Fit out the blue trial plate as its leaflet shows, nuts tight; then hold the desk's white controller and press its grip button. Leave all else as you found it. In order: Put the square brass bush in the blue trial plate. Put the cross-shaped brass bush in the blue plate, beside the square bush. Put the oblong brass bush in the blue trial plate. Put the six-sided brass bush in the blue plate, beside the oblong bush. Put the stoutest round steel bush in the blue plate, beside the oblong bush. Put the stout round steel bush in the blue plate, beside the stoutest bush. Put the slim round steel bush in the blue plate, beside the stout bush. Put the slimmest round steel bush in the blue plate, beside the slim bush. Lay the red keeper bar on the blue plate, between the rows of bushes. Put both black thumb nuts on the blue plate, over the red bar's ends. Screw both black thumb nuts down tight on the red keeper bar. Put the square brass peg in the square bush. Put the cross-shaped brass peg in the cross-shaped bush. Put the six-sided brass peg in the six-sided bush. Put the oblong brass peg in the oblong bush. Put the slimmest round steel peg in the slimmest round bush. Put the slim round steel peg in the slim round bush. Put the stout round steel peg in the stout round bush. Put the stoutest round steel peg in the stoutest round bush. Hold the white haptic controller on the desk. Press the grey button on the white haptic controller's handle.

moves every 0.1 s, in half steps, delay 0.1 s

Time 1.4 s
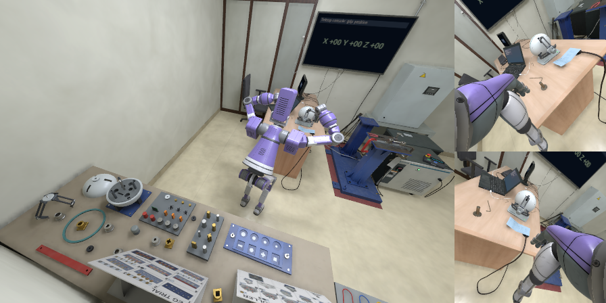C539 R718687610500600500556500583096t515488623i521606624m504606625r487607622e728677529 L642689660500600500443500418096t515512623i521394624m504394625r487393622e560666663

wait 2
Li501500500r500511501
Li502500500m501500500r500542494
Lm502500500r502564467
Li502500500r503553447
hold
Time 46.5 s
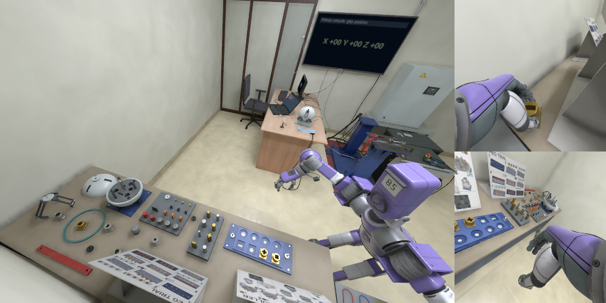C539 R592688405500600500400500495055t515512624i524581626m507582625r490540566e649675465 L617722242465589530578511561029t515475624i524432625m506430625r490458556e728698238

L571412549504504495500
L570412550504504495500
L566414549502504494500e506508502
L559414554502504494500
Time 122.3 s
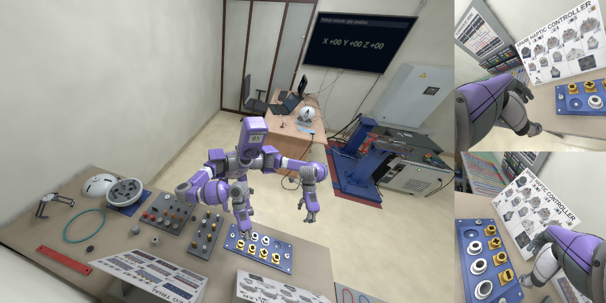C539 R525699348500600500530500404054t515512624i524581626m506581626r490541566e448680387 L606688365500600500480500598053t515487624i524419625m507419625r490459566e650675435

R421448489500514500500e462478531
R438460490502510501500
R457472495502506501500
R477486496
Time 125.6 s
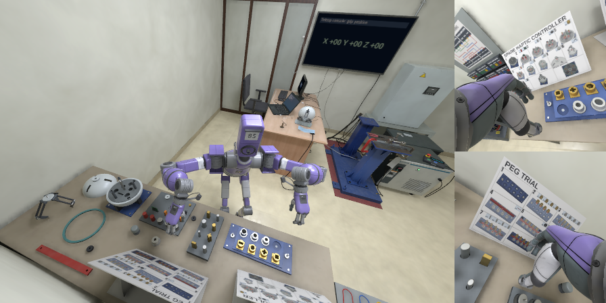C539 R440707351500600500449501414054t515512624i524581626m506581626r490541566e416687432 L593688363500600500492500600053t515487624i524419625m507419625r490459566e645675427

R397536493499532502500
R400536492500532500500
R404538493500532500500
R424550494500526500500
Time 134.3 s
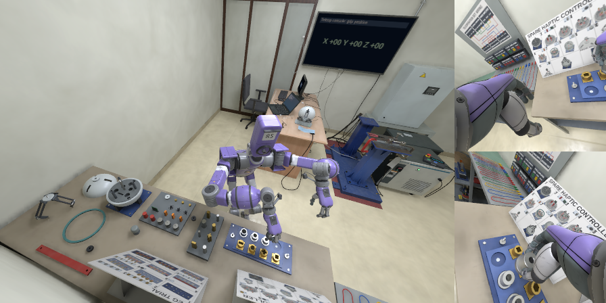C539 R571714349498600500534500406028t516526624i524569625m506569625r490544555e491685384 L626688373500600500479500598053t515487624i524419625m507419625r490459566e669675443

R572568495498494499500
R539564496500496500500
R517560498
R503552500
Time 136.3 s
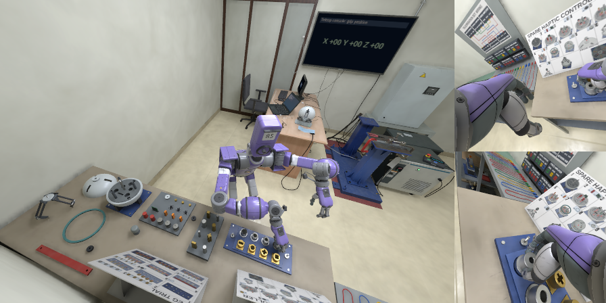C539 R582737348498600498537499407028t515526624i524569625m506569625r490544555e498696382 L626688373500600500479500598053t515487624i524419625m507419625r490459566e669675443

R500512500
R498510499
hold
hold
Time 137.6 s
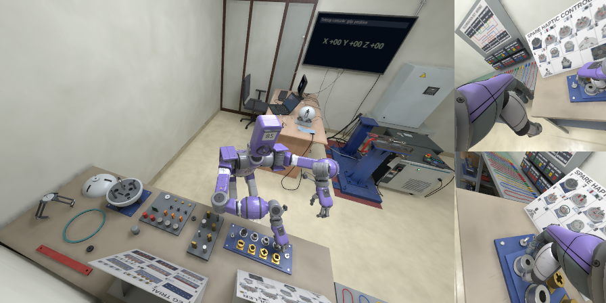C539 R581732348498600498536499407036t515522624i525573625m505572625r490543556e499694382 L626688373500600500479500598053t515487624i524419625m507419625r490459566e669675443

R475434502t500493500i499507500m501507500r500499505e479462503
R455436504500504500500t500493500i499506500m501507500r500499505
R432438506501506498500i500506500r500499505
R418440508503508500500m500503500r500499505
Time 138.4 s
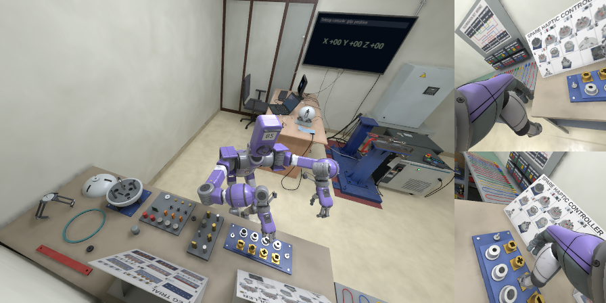C539 R553705351499600499527499404054t515513624i524581625m506581625r490540566e478683388 L626688373500600500479500598053t515487624i524419625m507419625r490459566e670675443

R413438508503508500500e439476533
R413438508503506500500e445478535
R418442508500506500500
R427450507500506500500
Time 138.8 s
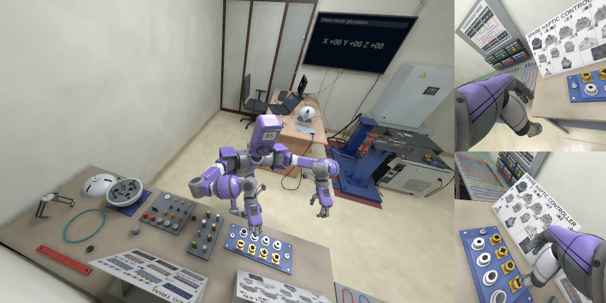C539 R537694352500600499523499403054t515513624i524581625m506581625r490540566e466678395 L626688373500600500479500598053t515487624i524419625m507419625r490459566e669676443

R444460505501506498500
R461472504
R477484502502502501500
hold
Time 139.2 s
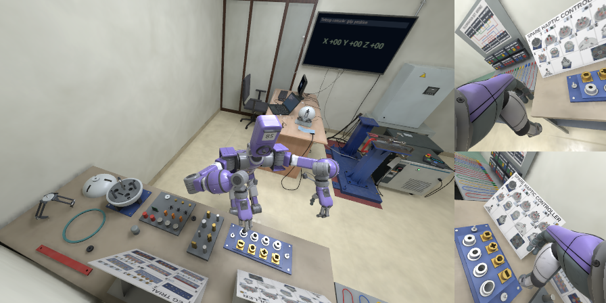C539 R529688353500600500521500402054t515513624i524581625m506581625r490540566e461677399 L626688373500600500479500598053t515487624i524419625m507419625r490459566e669675443

hold
hold
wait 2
R501502498
hold
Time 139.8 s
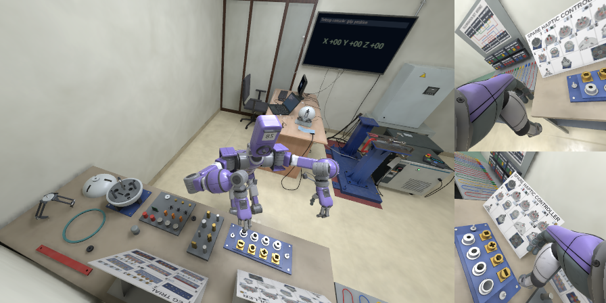C539 R529688353500600500520500402054t515513624i524581625m506581625r490540566e461677399 L626688373500600500479500598053t515487624i524419625m507419625r490459566e669675443

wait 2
B500499499
B498496495
B497491488
B495486481
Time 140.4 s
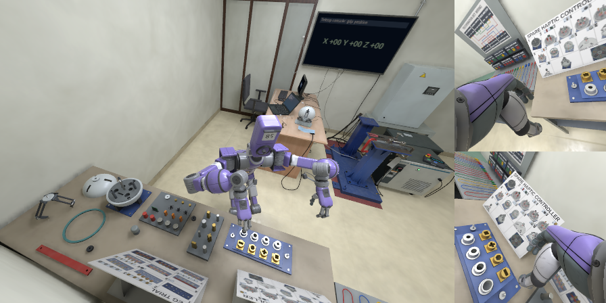C539 R527688353500600500520500402054t515513624i524581625m506581625r490540566e458677400 L624688372500600500480500598053t515487624i524419625m507419625r490459566e667675441

B493482475
B491478470
B489474465
R499500502 B488471461
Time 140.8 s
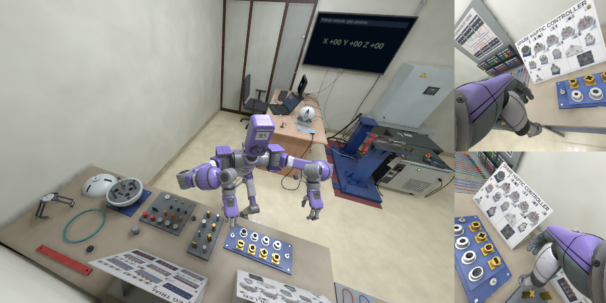C539 R508688357500600500512500401054t515513624i524581625m506581625r490540566e442677410 L607688369500600500487500599053t515487624i524419625m507419625r490459566e653675433

B486468455
B486466452
B485464450
B484463448
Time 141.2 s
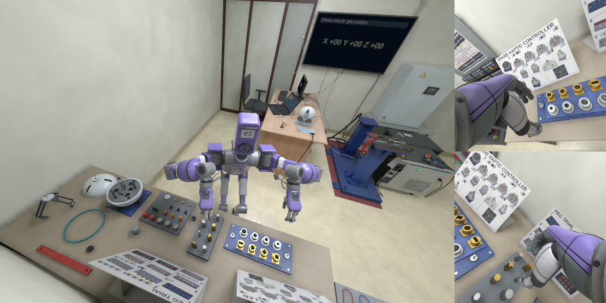C539 R477688367500600500499500400054t515513624i524581625m506581625r490540566e417677428 L576688366500600500500500600053t515487624i524419625m507419625r490459566e630675423

B483461445
B483461445
B483461446
B483461447
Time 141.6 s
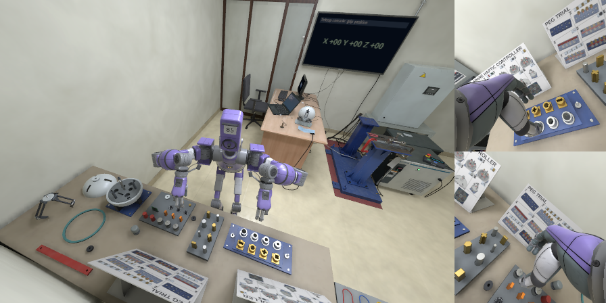C539 R441688384500600500484500401054t515513624i524581625m506581625r490540566e392677454 L539688367501600500516500599053t515487624i524419625m507419625r490459566e601675416

B484462448
B485464450
B486466452
B487469457
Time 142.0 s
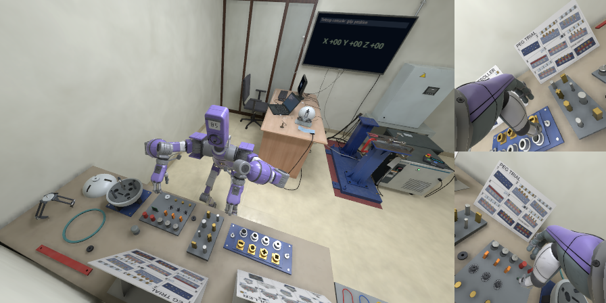C539 R410688405500600500470500405054t515513624i524581625m506581625r490540566e372677481 L505688374501600500530500595053t515487624i524419625m507419625r490459566e574675413

B488472462
B490476467
B492480472
B494485478
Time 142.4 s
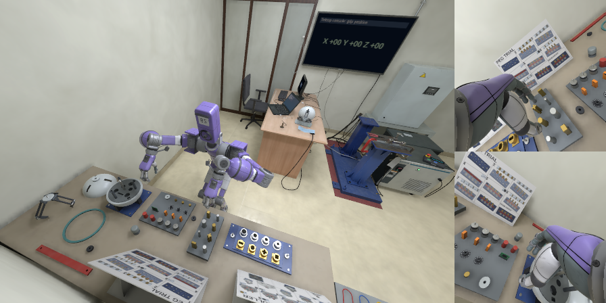C539 R390688423500600500460500408054t515513624i524581625m506581625r490540566e361677500 L481688382501600500540500592053t515487624i524419625m507419625r490459566e555675413

B495488483
B497493490
B500496495
B505496493
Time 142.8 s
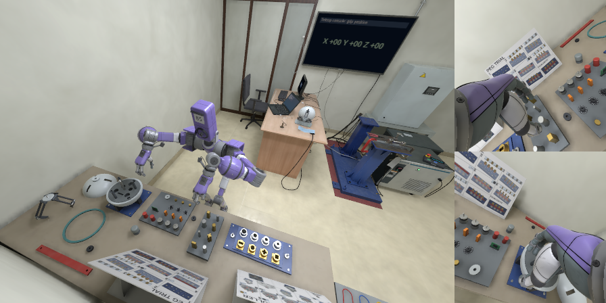C539 R383688430500600500456500410054t515513624i524581625m506581625r490540566e358677508 L471688386501600500544500590053t515487624i524419625m507419625r490459566e548675414

B512492484
B520485472
B528478461
B535472452
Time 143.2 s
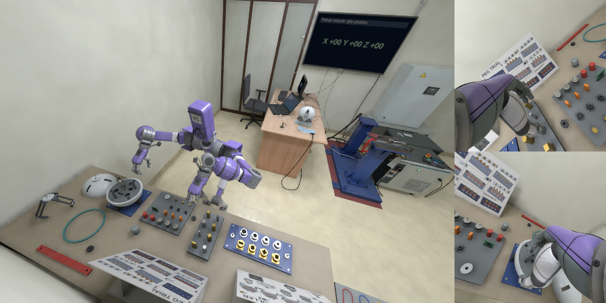C539 R372688433500600500451500413054t515513624i524581625m506581625r490540566e349677512 L458688384500600500549500587053t515487624i524419625m507419625r490459566e532675406

B540468444
B543465438
B546461432
B549459429
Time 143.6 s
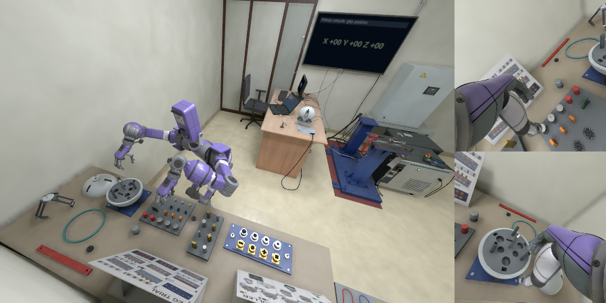C539 R338688444500600500437500422054t515513624i524581625m506581625r490540566e327677528 L415688381500600500562500578053t515487624i524419625m507419625r490459566e490675391

B550458428
B550459428
B548461431
B545463434
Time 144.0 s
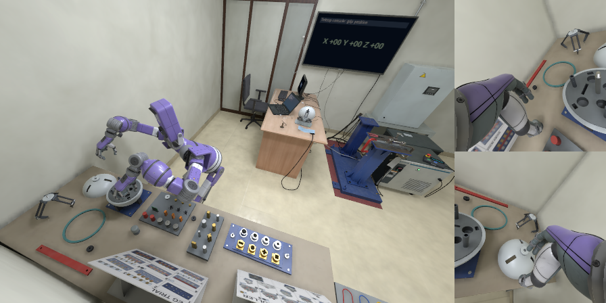C539 R299688466500600500423500436054t515513624i524581625m506581625r490540566e307677550 L362688389501600500577499564053t515487624i524419625m507419625r490459566e438675383

B542465439
B537470448
B532475455
B525481465
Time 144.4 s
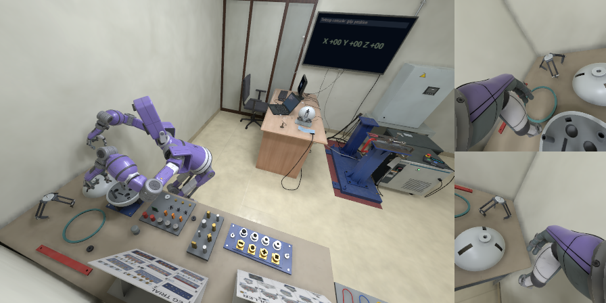C539 R272688490500600500413500450054t515513624i524581625m506581625r490540566e294677570 L321688404501600500587500550053t515487624i524419625m507419625r490459566e397675384

B517487476
B509493487
hold
hold
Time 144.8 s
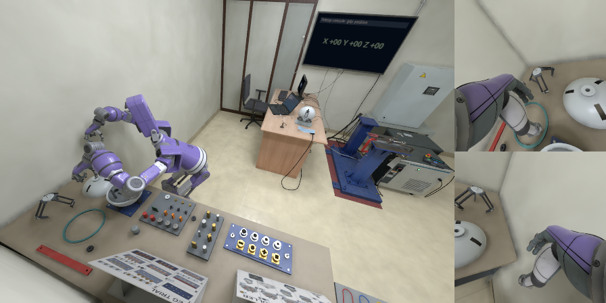C539 R263688500500600500410500456054t515513624i524581625m506581625r490540566e290677576 L306688411501600500589500545053t515487624i524419625m507419625r490459566e385675386

hold
hold
hold
hold
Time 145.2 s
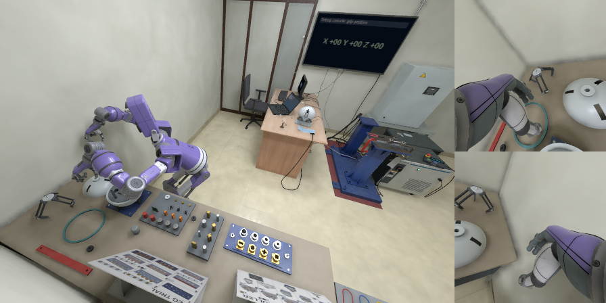C539 R263688499500600500410500456054t515513624i524581625m506581625r490540566e291677576 L307688410500600500589500545053t515487624i524419625m507419625r490459566e385675386

hold
hold
Lt500503501i499496501m499505498
Lt499510501i496488501m498518489
Lt500518500i495480500m499532471
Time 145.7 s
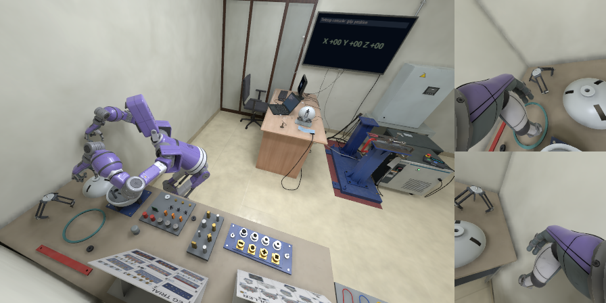C539 R263688499500600500410500456054t515513624i524581625m506581625r490540566e290677576 L307688410500600500589500545056t515491625i523415626m505425622r490459566e385675386

Lt500521498i494481498m500532458
Li494487498m502518464
Lt500509498i496494498m501506478
hold
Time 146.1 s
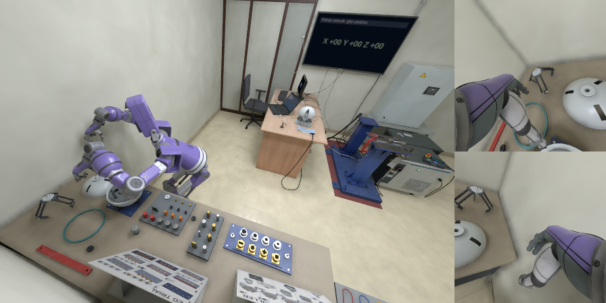C539 R263688499500600500410500456054t515513624i524581625m506581625r490540566e290677576 L307688410500600500589500545071t515511623i516395624m506456579r490459566e385675386

Lm500501496
hold
L501504493500498500500t500490502i500504501
L500512474500492500500t500484502i500510501
L500522450500486500500t500484499i499512500
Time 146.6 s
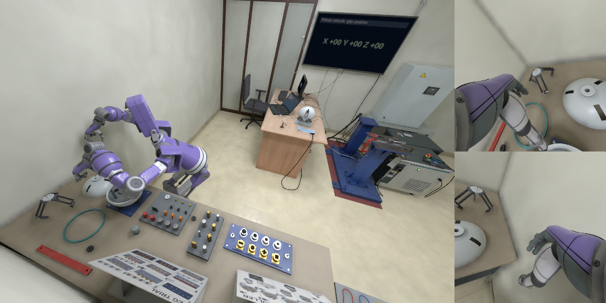C539 R263688499500600500410500456054t515513624i524581625m506581625r490540566e290677576 L307689409500600500589500546065t515508624i515400626m506457575r490459566e386676385

L499532426500480500500t500488494
L497540409500476500500t500490487i500508491
L496544401500472500500t501490485i501511484
L498546399499472502500t501490488i501511484
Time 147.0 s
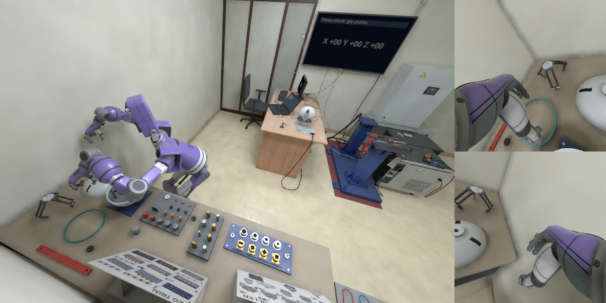C539 R263688499500600500410500456054t515513624i524581625m506581625r490540566e290677576 L306695394501600500581499558040t515490616i515414621m506457575r490459566e390681384

L499548398499472502500i501509489e519516493
L499546398499472502500i500503496
L498544399499470502500t500497498i500499500
L498546399500470500500t500495499i500501500m500500498r500500499
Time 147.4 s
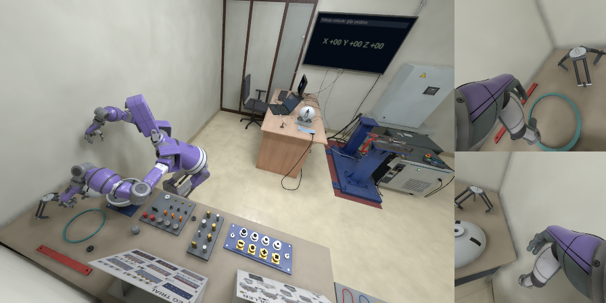C539 R263688499500600500410500456054t515513624i524581625m506581625r490540566e291677576 L306705373500600500568500573027t516482607i516424607m506457575r490459566e393684383

L496546398500472500500t500499500i500501500m500500499r500501500
L497546397497472500500t500498500i501505499m500500499r500500499
L496546398497472500500t500496499i501507498m500500497r500500497
L496546401499470502500t500501500i500501500m500500501r500500501e472506505
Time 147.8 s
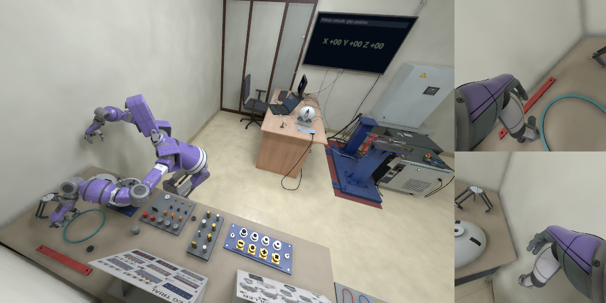C539 R263688499500600500410500456054t515513624i524581625m506581625r490540566e291677576 L306714352501600501552499586023t516479606i517426607m506457573r490460565e389688383

L496548398499470502500r500500501
L498550405497472500500i499496501
L496562427497480500500t500502500
L496562455499488502500i500499500
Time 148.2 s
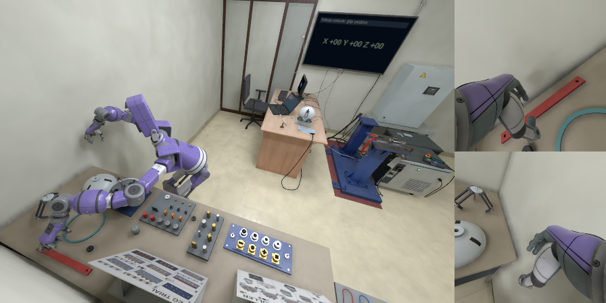C539 R263688499500600500410500456054t515513624i524581625m506581625r490540566e291677576 L305727330501600501532499595024t516480606i516426607m506457574r490460566e381690385

L497556479499494502500
L498540493
L499520502
hold
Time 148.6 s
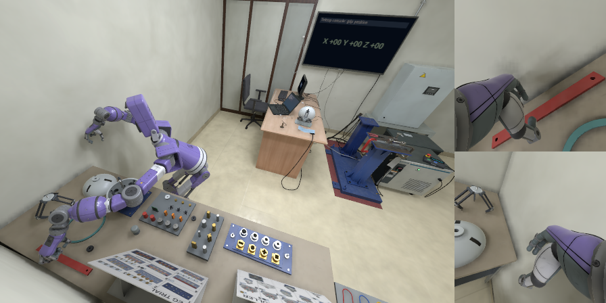C539 R263688499500600500410500456054t515513624i524581625m506581625r490540566e291677576 L305735328500600500530499595025t516480606i516425607m506457574r490460566e380694385

L499500502
hold
L498506499i500501500
L497520495t500497500i500503499m500500499r500500499
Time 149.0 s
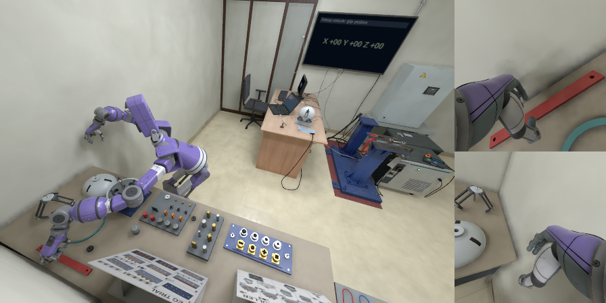C539 R263688499500600500410500456054t515513624i524581625m506581625r490540566e291677576 L305736328500600500530500595024t516480606i516426607m506457574r490460566e380694385

L496534492t500500501i500501500m500499500r500500501
L495544491t500496499i500503499m500500499r500500499
L498546490t500502500i500500501m500500501r500500501
L498542493t500498499i500503499m500500499r500500499
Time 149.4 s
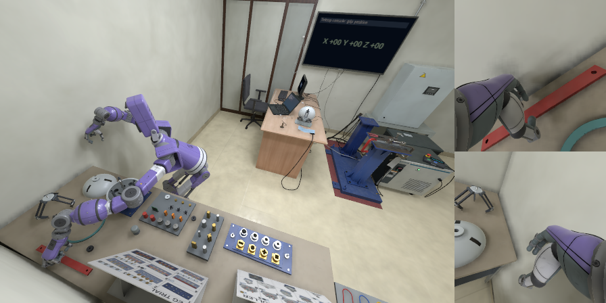C539 R263688499500600500410500456054t515513624i524581625m506581625r490540566e291677576 L304744326500600500530500595021t516478606i517428607m506456574r490460566e378697386

L498534496t500501501i500499501m500500501r500500501
L498528499
L500522500
L500512500
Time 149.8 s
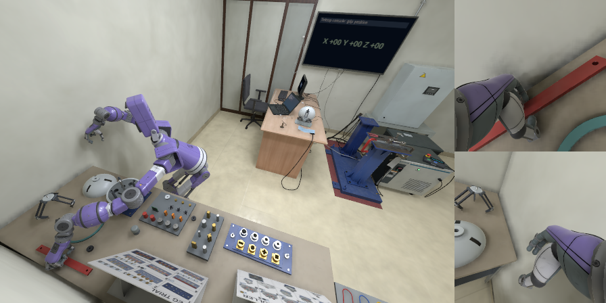C539 R263688499500600500410500456054t515513624i524581625m506581625r490540566e291677576 L304750325500600500530500595022t516479607i517428608m506456575r490460566e377700387

hold
L500504500
L500504500500500500500t501495499i500504500
Lt501490500i501510501
Lt500496499i500502499m500500499r500500499
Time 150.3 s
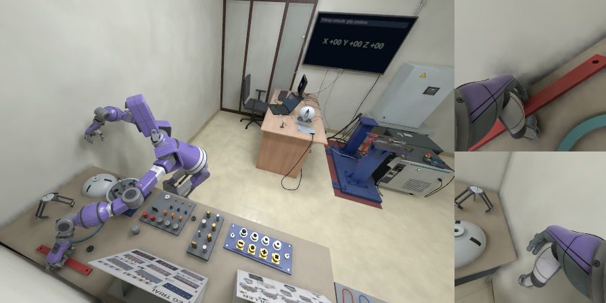C539 R263688499500600500410500456054t515513624i524581625m506581625r490540566e291677576 L304750325500600500530500595017t517475606i517431607m506456575r490460566e377700387

Lt501496498i501504498m500500497r500500497
Lt501493497i501506497
Lm500500497r500500497
Lt500492498i501508498m500500497r500500497
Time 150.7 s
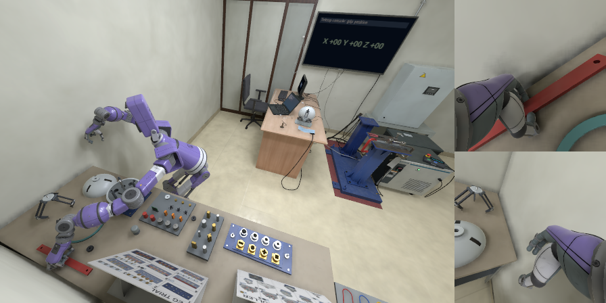C539 R263688499500600500410500456054t515513624i524581625m506581625r490540566e291677576 L304750325500600500530500595013t517473606i517432607m506456572r490460563e377700387

Lt501491497i502509497m500500497
Li502510497m500500497r500500497
Lm500500497r500500497
Lm500500497
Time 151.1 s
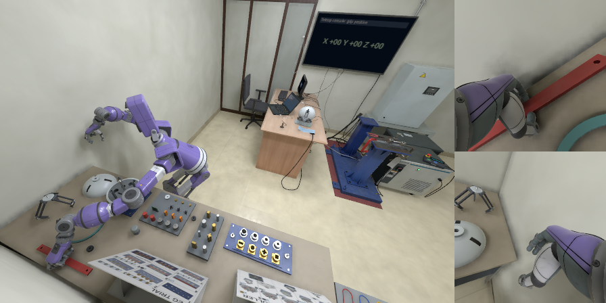C539 R263688499500600500410500456054t515513624i524581625m506581625r490540566e291677576 L304750325500600500530500595013t518472606i518432607m506456568r490460560e377700387

L500498500m500500497r500499497e501490498
L500484500
L500470500m500500497
L500460500m500499498r500499499
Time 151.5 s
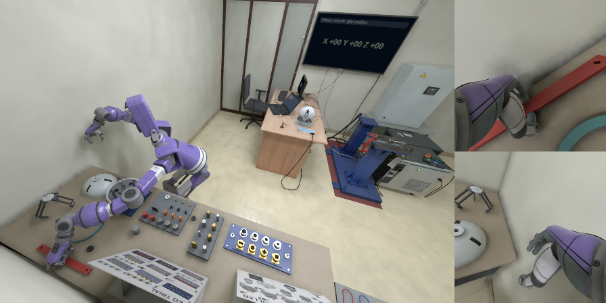C539 R263688499500600500410500456054t515513624i524581625m506581625r490540566e290677576 L304747325500600500530500595013t518473606i518433608m506456565r490459557e377698386

L499456502
L499456504
L501460508500502500500m500499499r500499499
L500460516500504500500
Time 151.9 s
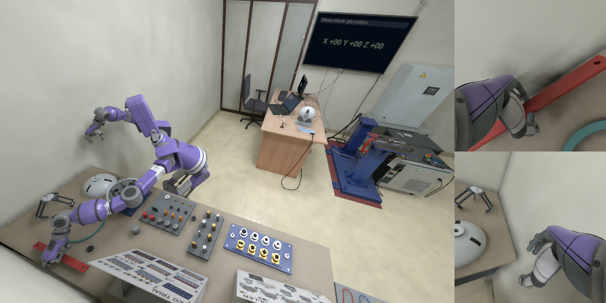C539 R263688499500600500410500456054t515513624i524581625m506581625r490540566e290677576 L304739326500600500530500595014t518473606i518433608m506455563r490458556e378695386

L501458530500508500500
L501454555500516500500
L501448577500522500500
L503444591500526500500
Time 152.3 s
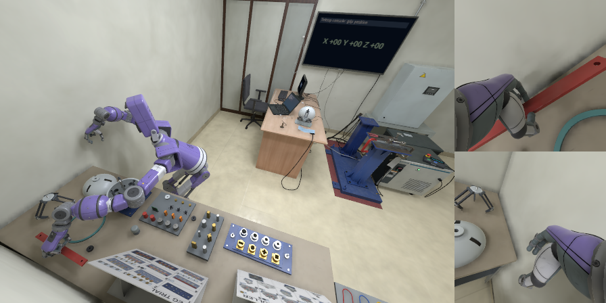C539 R263688499500600500410500456054t515513624i524581625m506581625r490540566e290677576 L304730336500600499540501592014t518473606i518433608m506455562r490457556e385693384

L502442595501526498500e542480493
L502442598503526500500e528478495
L501440602503528500500e521478497
L502442601503528500500e517482498
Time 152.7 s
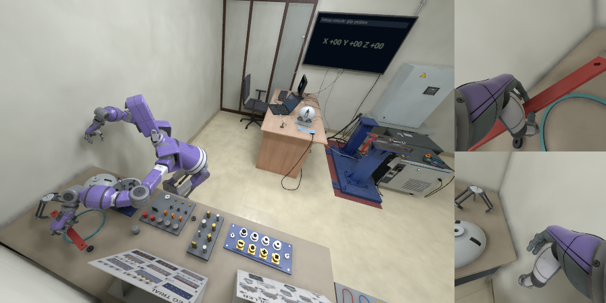C539 R263688499500600500410500456054t515513624i524581625m506581625r490540566e290677576 L305719356500600499556501583014t518473606i518433608m506455562r490457556e392689382

L501442599501528498500e513480500
L502442598501528498500
L501440602501528498500
L501444599503528500500
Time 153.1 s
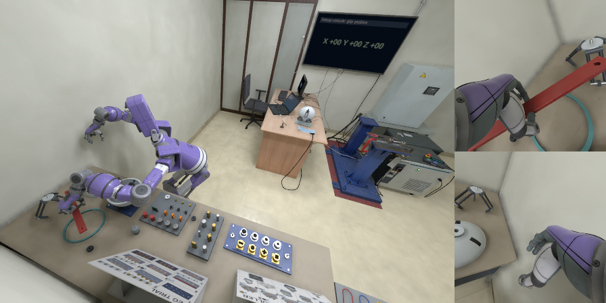C539 R263688499500600500410500456054t515513624i524581625m506581625r490540566e291677576 L305707376500600499571501570014t518473606i518433608m506455562r490457556e393685383

L501442599503528500500
L501440602503528500500
L501442599501526498500e474468510
L502444595500526500500e473466511
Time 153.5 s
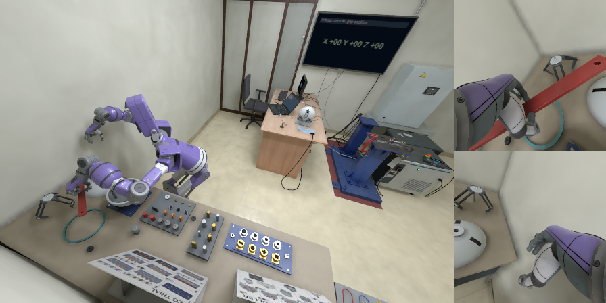C539 R263688499500600500410500456054t515513624i524581625m506581625r490540566e291677576 L306696396500600500583500556014t518473606i518433608m506455562r490457556e389680384

L500452581500522500500e473472511
L500464560501518498500e477480509
L501476540501512498500
L500488518
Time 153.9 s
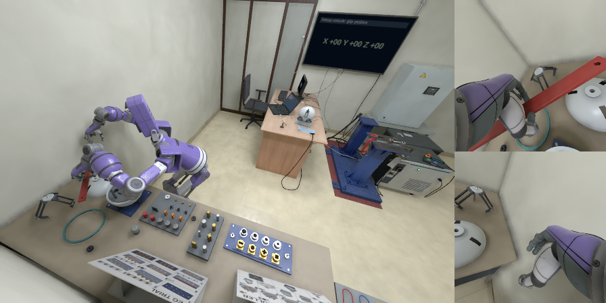C539 R263688499500600500410500456054t515513624i524581625m506581625r490540566e290677576 L306688409500600499590500545014t518473606i518433608m506455562r490457556e385676386

hold
L500500500
hold
B500501501
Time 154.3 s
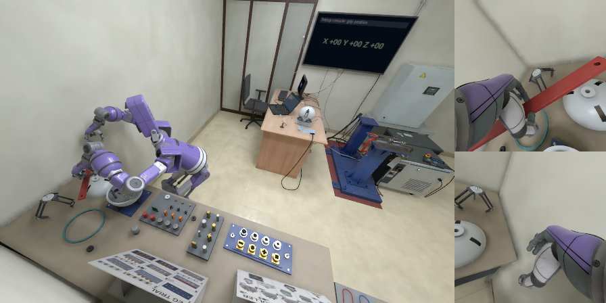C539 R263688499500600500410500456054t515513624i524581625m506581625r490540566e290677576 L306688410500600500590500544014t518473606i518433608m506455562r490457556e385676386

B499502506
B498505515
B497509525
B497513533
